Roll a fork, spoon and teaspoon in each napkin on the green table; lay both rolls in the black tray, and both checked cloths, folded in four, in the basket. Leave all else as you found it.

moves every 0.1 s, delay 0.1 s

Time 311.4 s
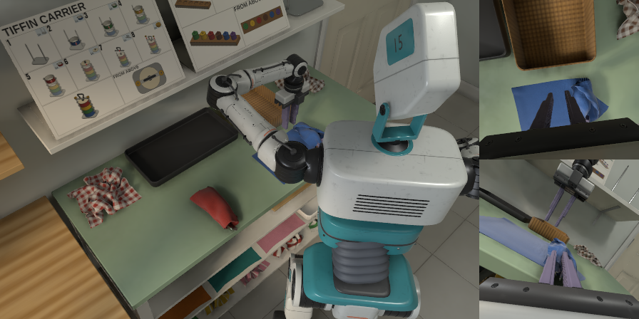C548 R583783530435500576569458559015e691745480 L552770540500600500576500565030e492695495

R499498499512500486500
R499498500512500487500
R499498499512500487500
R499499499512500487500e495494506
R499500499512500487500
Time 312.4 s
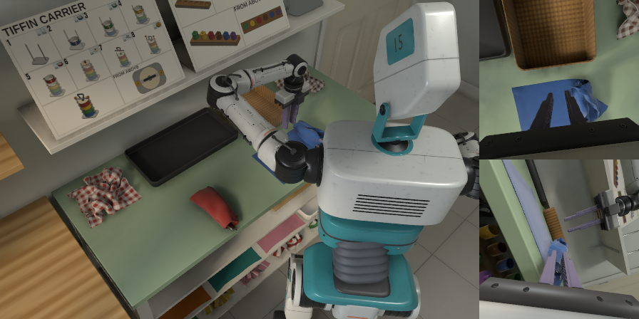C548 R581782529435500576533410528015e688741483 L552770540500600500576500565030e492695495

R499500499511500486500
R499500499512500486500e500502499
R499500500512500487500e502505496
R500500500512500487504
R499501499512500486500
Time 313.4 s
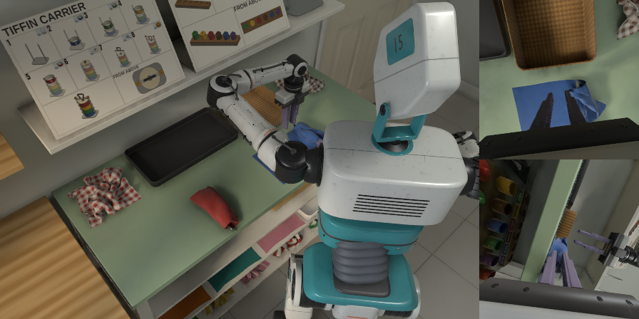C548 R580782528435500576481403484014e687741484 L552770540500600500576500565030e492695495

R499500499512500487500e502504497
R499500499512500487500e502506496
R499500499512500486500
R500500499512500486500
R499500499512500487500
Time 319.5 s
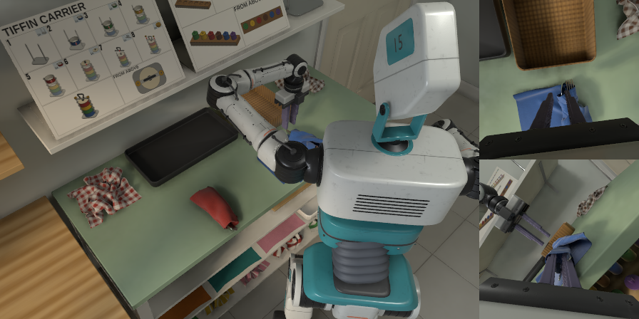C548 R573782522435500576538587533014e672735491 L552770540500600500576500565030e492695495

hold
hold
hold
hold
hold
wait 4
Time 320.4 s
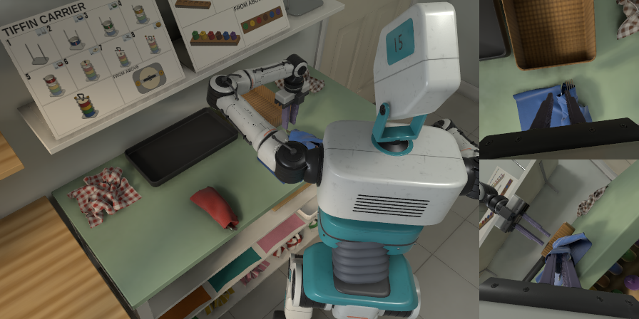C548 R573782522435500576538586533014e672735491 L552770540500600500576500565030e492695495

hold
hold
R501500501498500502500
R501500501496499504500
R500499500494498507504
R499499499491498510500
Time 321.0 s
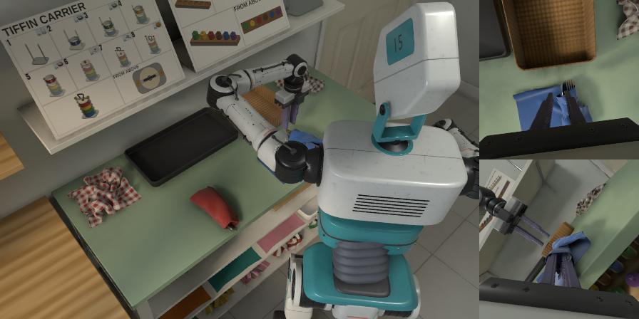C548 R573782522434500575534589530013e673735491 L552770540500600500576500565030e492695495

R499499499490498511500
R499498500489497511500
R500498500489497511500
R500499499489497511504
R500500499489497511500
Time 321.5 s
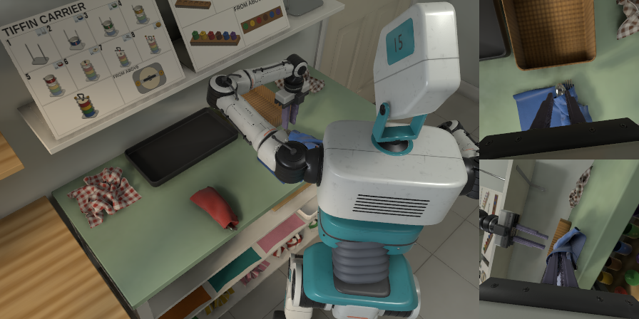C548 R573782522430502572514598511007e677736490 L552770540500600500576500565030e492695495

R499499500489497511500
R500499500490498510500e513507493
R501499500490498509504
R501499500492498507500e510505494
R499499500496498505500
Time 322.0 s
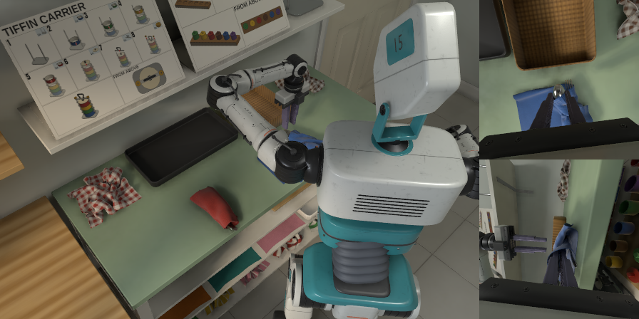C548 R573781522427502568495600492006e683738487 L552770540500600500576500565030e492695495

R500500500498499503500
Re502503498
hold
hold
hold
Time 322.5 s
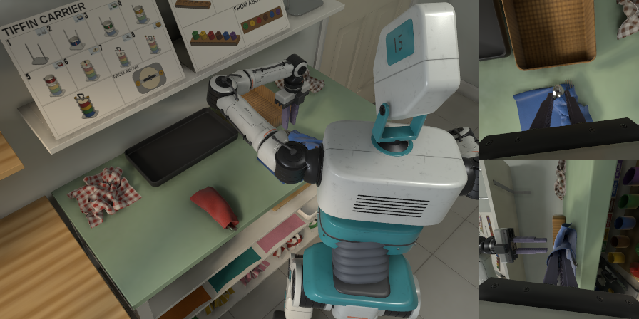C548 R573781522426502567492599489006e685739486 L552770540500600500576500565030e492695495

hold
hold
Re505507494
Re513520483
R500500499e517528474
Re515529471
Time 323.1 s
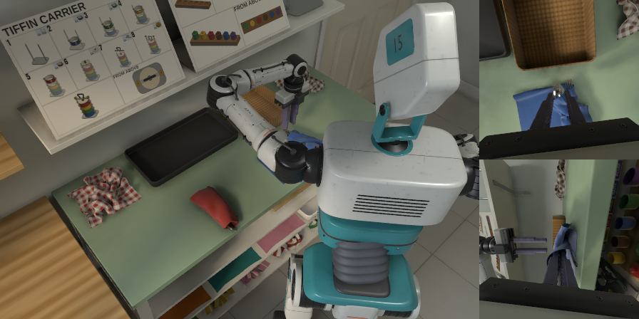C548 R573781522426502567492599488006e688743483 L552770540500600500576500565030e492695495

Re512528470
Re509528469
Re506527468
Re503526467
Re500524467
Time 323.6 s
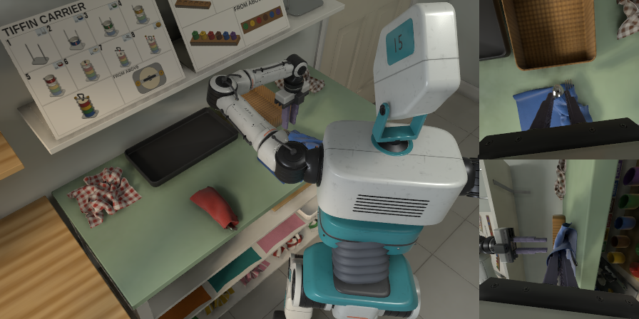C548 R572781522426502567492599488006e694758466 L552770540500600500576500565030e492695495

Re497523467
Re494522467
R500500500e491521467
Re489519467
Re488515472
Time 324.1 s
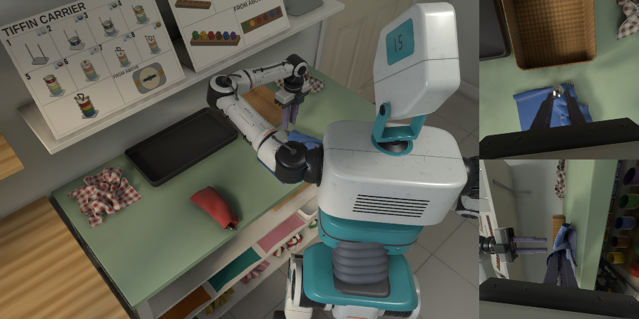C548 R573781522426502567492599489006e692770448 L552770540500600500576500565030e492695495

Re492508483
R500499500500501500500
hold
hold
hold
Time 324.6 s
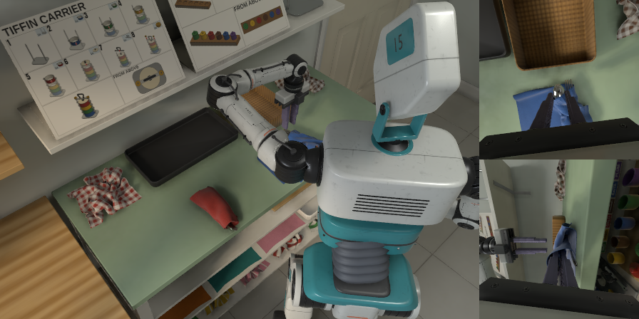C548 R573781522426502568492599488006e689774441 L552770540500600500576500565030e492695495

hold
R499500500498499502500
R498500500493499507500e494506489
R498501500486498514500
R500501499482498519500e485511474
R503500500482498519500e485510474
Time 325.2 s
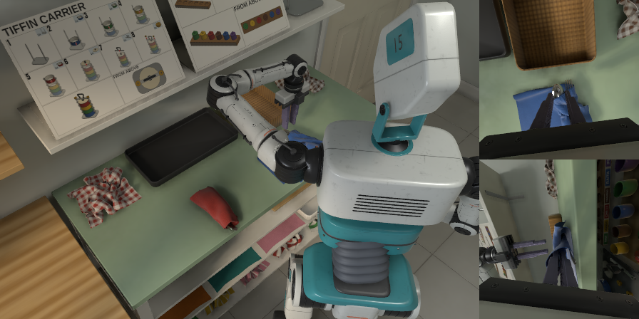C548 R572782522424501565478594474006e686776437 L552770540500600500576500565030e492695495

R503500500487499514500
R502500500493500507500
hold
R500500500500500500500
hold
